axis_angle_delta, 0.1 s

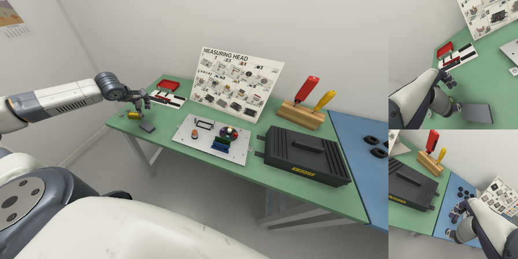R 395 -456 188, 0 0 -100, 98 -21 0, 28, tips 15 26 125, 24 68 125, 7 68 125, -10 40 66, -21 40 59. L 481 451 80, 1 0 -100, -97 -23 -1, 44, tips 15 -18 124, 24 -76 125, 6 -76 125, -10 -41 66, -21 -39 59. Base. Head 23 49. Camera 122 30 507, 60 26 -76, 39 -92 0

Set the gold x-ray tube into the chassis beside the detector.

right position: 0.0 0.0 0.0; rotation: -0.81 0.58 0.01 0.1; gripper: 2.8; thumb: 0.0 0.0 0.0; index: 0.0 0.0 0.0; middle: 0.0 0.0 0.0; little: 0.0 0.0 0.0
left position: -0.1 5.1 -0.3; rotation: 0.25 0.26 0.93 1.6; gripper: 4.3; thumb: 0.0 0.0 0.0; index: 0.0 0.0 0.0; middle: 0.0 -0.1 0.0; ring: 0.0 0.0 0.0; little: 0.0 0.0 0.0
head: -0.2 0.0
